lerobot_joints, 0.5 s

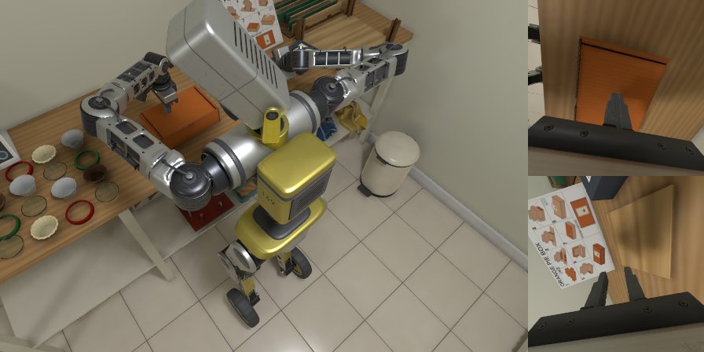R joints 108 97 -123 136 31 -53 -19, 423 -371 145, 77 -10 -63, -62 13 -77, 30. L joints 99 15 -107 78 98 -75 -30, 513 48 115, 8 0 -100, 100 -3 8, 0. Torso joints 450. Base. Camera -356 372 1007, 40 -37 -84, -66 -75 2
{"right_j1.pos": 107.5, "right_j2.pos": 96.8, "right_j3.pos": -122.8, "right_j4.pos": 135.9, "right_j5.pos": 30.8, "right_j6.pos": -52.6, "right_j7.pos": -19.3, "right_grip.pos": 27, "left_j1.pos": 98.8, "left_j2.pos": 15.4, "left_j3.pos": -107.4, "left_j4.pos": 78.2, "left_j5.pos": 97.5, "left_j6.pos": -75.1, "left_j7.pos": -30.4, "left_grip.pos": 0, "t1.pos": 450.1, "forward.pos": 0.0, "left.pos": 0.0, "turn_left.pos": 0.0}

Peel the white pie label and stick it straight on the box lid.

{"right_j1.pos": 104.7, "right_j2.pos": 121.5, "right_j3.pos": -126.7, "right_j4.pos": 118.4, "right_j5.pos": 9.5, "right_j6.pos": -8.9, "right_j7.pos": -24.8, "right_grip.pos": 27, "left_j1.pos": 97.2, "left_j2.pos": 12.2, "left_j3.pos": -105.6, "left_j4.pos": 60.2, "left_j5.pos": 101.9, "left_j6.pos": -80.6, "left_j7.pos": -45.3, "left_grip.pos": 0, "t1.pos": 451.3, "forward.pos": 0.0, "left.pos": 0.0, "turn_left.pos": 0.0}
